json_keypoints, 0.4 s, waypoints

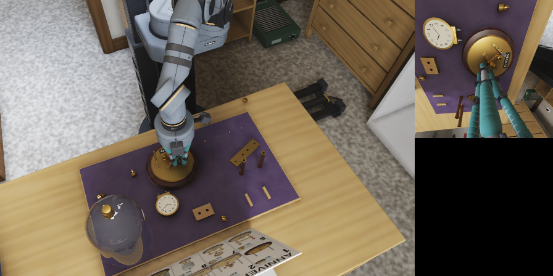R 510 -157 76, -1 0 -100, -72 -69 0, 16. Base. Camera 1005 -293 975, -49 23 -84, 41 91 0
{"arm": {"points": [511.3, -157.5, 196.3, 523.1, -144.3, 76.3, 497.0, -169.5, 76.4]}, "base": [0.0, 0.0, 0.000]}

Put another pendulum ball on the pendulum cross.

{"arm": {"points": [511.0, -157.6, 185.1, 517.0, -150.0, 65.0, 502.3, -164.2, 65.1]}, "base": [0.0, -0.3, 0.000]}
